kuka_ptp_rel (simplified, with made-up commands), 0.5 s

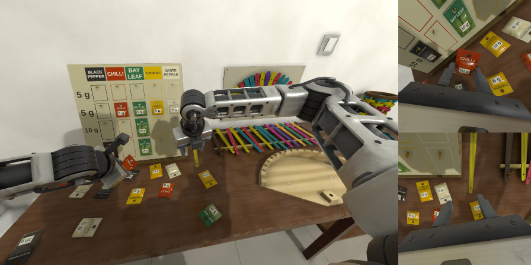R joints 101 42 -98 110 -102 84 71, 476 -167 109, 33 -9 -94, -5 -100 7, 58. L joints 92 35 -101 111 -132 64 23, 524 72 75, 63 -16 -76, -73 -45 -52, 45. Torso joints 326. Base. Camera 122 -37 421, 77 -35 -53, -41 -91 0

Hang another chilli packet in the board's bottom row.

R: PTP_REL {A1 -5.92, A2 6.32, A3 -0.53, A4 -2.42, A5 11.35, A6 -0.24, A7 -13.93}
L: PTP_REL {A1 -10.21, A2 -1.63, A3 10.80, A4 -9.69, A5 -9.35, A6 -3.83, A7 36.22}
L: GRIP(41.7)
SET_torso({t1 -1.2})
